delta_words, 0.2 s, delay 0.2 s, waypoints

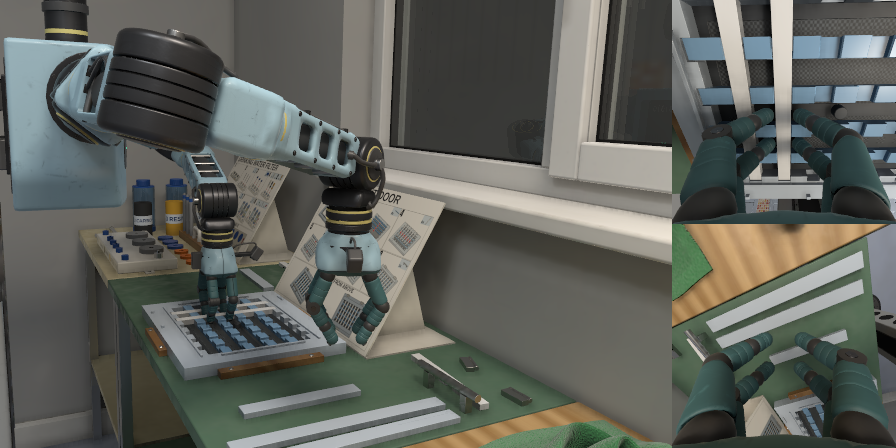R 20 286 801, 0 100 0, -100 0 -9, 22, tips 19 -19 131, 19 19 131, -19 19 131, -19 -19 131. L -220 396 1187, 0 100 1, 44 1 -90, 19, tips 19 17 131, 19 -18 131, -19 -18 131, -19 18 131. Base. Camera 421, 0 18 98, 100 -3 0

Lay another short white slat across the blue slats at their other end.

R right 30 down 10 away 30 close 1i500500500m500500500r500500500 L up 30 away 10 tipaway 0 open 2t500502500i500500500m500500500r500501500 B500499500
